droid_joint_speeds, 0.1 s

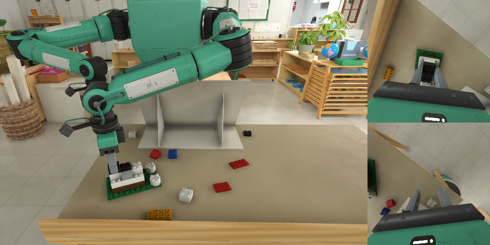R joints 79 43 -98 122 -104 82 110, 451 -151 847, 0 0 -100, -49 -87 0, 46. L joints 84 11 -102 72 88 -75 7, 654 5 824, 0 1 -100, -81 -58 -1, 31. Torso joints 614. Base. Camera 1082 336 1211, -86 -23 -45, -25 97 -1

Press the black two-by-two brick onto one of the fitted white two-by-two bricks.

[0.00, 0.00, 0.00, 0.00, 0.00, 0.00, 0.00, 0.58, 0.00, 0.00, 0.00, 0.00, 0.00, 0.00, 0.00, 0.84, 0.000, 0.000, 0.000, 0.00]
